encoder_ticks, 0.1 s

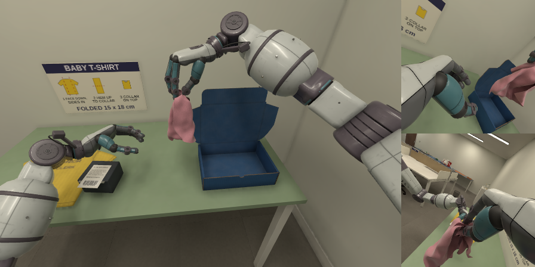R joints 110 29 -59 77 125 -80 -48, 757 17 1171, -16 35 -92, -14 92 38, 0, tips 21 47 153, 32 65 155, 4 62 155. L joints 51 32 -4 100 90 -60 27, 761 186 982, -7 -94 -34, -99 10 -8, 53, tips 22 -21 153, 30 -95 155, 6 -95 155. Torso joints 412. Base. Head -5 35. Camera 232 -8 1381, 82 -7 -57, -9 -100 0
3299,2378,1377,2928,3473,1139,1503,0,21,47,153,32,65,155,4,62,155,2630,2413,1997,3185,3071,1362,2357,53,22,-21,153,30,-95,155,6,-95,155,412,0,0,2048,1991,2445

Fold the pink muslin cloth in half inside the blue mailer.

3299,2379,1377,2929,3473,1138,1502,0,25,78,140,28,45,146,7,50,149,2658,2404,1985,3158,3092,1339,2353,59,22,-19,153,30,-98,155,6,-97,155,412,0,0,2048,1990,2445
